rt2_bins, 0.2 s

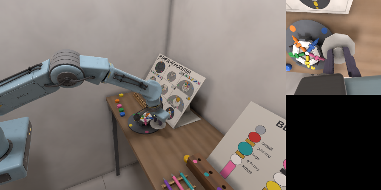R 757 -110 68, 25 7 -96, 27 -96 0, 22. Base. Camera 403 -667 596, 38 77 -51, 90 -43 3

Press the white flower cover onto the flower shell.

0 118 163 128 128 128 136 199 128 128 128
